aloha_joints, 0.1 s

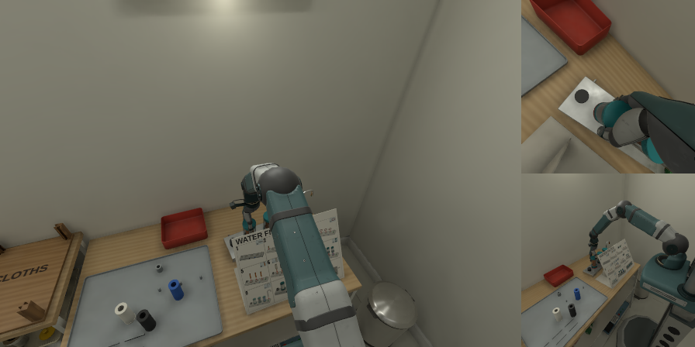R joints 3 61 73 45 -3, 621 -15 131, -60 0 -80, 80 0 -60, 67, tips 20 46 122, 23 127 113, 4 129 120. Torso joints 756. Base. Camera 21 146 940, 74 -25 -62, -32 -95 0
[0.050, 1.073, 1.280, 0.781, -0.056, 0.70, 0.020, 0.046, 0.122, 0.023, 0.127, 0.113, 0.004, 0.129, 0.120, 0.756, 0.000, 0.000, 0.000]

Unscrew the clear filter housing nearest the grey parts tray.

[0.046, 1.099, 1.224, 0.820, -0.593, 0.54, 0.020, 0.058, 0.117, 0.022, 0.123, 0.116, 0.005, 0.123, 0.122, 0.756, 0.000, 0.000, 0.000]
